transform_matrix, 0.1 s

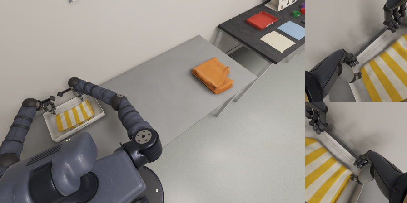R 712 -62 890, -18 0 -98, 97 15 -18, 29, tips 15 25 124, 21 69 125, 4 68 125, -12 68 122, -28 71 109. L 710 127 890, -17 0 -99, -98 14 17, 28, tips 15 -25 125, 21 -68 126, 4 -68 125, -13 -69 122, -28 -71 109. Base. Camera -73 -151 1817, 42 -30 -86, -57 -82 0
right matrix: -0.152 0.972 -0.180 0.712 0.988 0.155 -0.001 -0.062 0.027 -0.178 -0.984 0.890; gripper: 0.029; thumb: 0.015 0.025 0.124; index: 0.021 0.069 0.125; middle: 0.004 0.068 0.125; ring: -0.012 0.068 0.122; little: -0.028 0.071 0.109
left matrix: -0.136 -0.976 -0.171 0.710 -0.990 0.138 0.000 0.127 0.023 0.170 -0.985 0.890; gripper: 0.028; thumb: 0.015 -0.025 0.125; index: 0.021 -0.068 0.126; middle: 0.004 -0.068 0.125; ring: -0.013 -0.069 0.122; little: -0.028 -0.071 0.109
base: 0.000 0.000 0.000

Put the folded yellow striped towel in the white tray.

right matrix: -0.153 0.976 -0.153 0.709 0.988 0.155 0.003 -0.061 0.027 -0.151 -0.988 0.901; thumb: 0.014 0.024 0.124; index: 0.020 0.069 0.126; middle: 0.004 0.069 0.125; ring: -0.012 0.069 0.122
left matrix: -0.137 -0.980 -0.145 0.707 -0.991 0.137 0.005 0.128 0.015 0.144 -0.989 0.901; thumb: 0.015 -0.025 0.124; index: 0.021 -0.069 0.125; middle: 0.004 -0.069 0.125; little: -0.028 -0.070 0.109
